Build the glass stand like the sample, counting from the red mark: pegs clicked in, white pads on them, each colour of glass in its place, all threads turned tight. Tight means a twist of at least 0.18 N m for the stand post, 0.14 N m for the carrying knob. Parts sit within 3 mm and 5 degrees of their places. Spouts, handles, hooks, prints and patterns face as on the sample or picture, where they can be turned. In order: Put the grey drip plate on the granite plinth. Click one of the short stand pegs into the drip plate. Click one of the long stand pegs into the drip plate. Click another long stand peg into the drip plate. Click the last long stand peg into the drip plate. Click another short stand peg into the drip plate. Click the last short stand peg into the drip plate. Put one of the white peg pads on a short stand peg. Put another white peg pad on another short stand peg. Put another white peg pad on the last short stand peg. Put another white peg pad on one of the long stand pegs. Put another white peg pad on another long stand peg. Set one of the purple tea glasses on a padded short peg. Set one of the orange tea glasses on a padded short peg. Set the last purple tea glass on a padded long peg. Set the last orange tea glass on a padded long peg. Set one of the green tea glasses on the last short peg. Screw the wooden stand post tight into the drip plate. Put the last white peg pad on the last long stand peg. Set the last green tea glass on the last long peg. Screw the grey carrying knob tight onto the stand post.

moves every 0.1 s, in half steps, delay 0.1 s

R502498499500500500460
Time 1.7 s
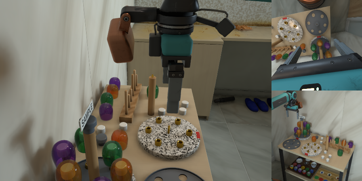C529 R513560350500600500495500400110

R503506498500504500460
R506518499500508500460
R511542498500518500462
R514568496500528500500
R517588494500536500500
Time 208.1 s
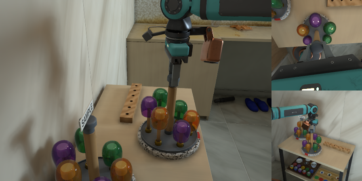C529 R525581408500600500512500599038

R502494499500550500500
hold
hold
hold
R502494499501500502512
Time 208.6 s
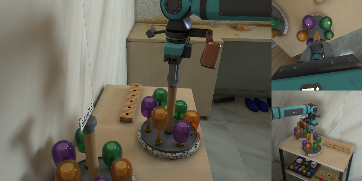C529 R525581408500600500534500594038

R502494499501496502500
R502494499500476500500
R502498499500452500500
R501500497500416500500
R501498497500390500500
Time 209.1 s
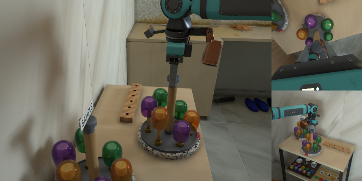C529 R525581408500600500508500600050

R501498497500374500500
R502498499500368500500
R503498498500366500500
R503498498501366502500
R503498498501368502500
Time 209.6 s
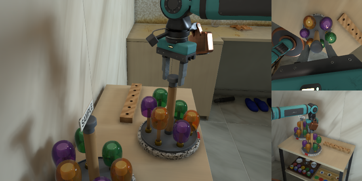C529 R525581408500600499419500559050

R502498499501368502500
R502496499502368499500
R502496499502366499500
R503498498500366500500
R503498498498368501500
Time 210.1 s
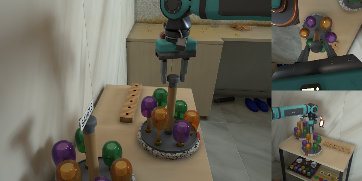C529 R525581408501600500408501460050

R502498499499368503500
R501498497501368502500
R501498497501366502500
R503496498500366500500
R502496499500368500500
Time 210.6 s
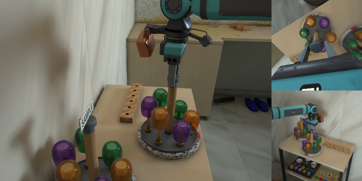C529 R525581408500600500488500401050

R502498499500368500500
R502498499500368500500
R502498499500366500500
R502496499500366500500
R502498499500368500500
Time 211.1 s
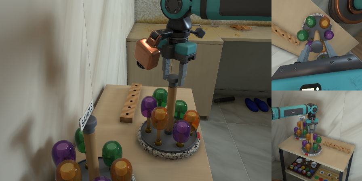C529 R525581408500600501580500439050

R502498499500368500500
R503498498499368498500
R503496498499366498500
R502498499500370500500
R502498499500390500500
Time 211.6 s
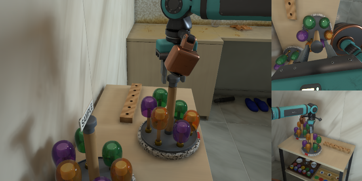C529 R525581408500600500593500538050

R501498497500416500500
R501496497500452500500
R502498499500478500485
hold
R503498498500504500500
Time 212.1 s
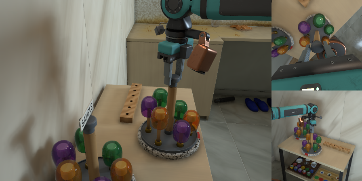C529 R525581408500600500571500570039

R502498499500524500500
R502498499500550500500
R502498499500584500496
R501498497500612500500
R501498497500626500500
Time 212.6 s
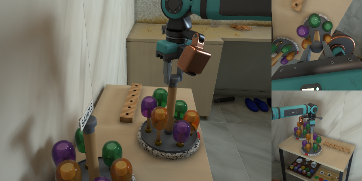C529 R525581408500600500595500531038

R501498497500632500500
R501498497500632500500
R501498497500634500500
R501498497500634500500
R501498497500634500500
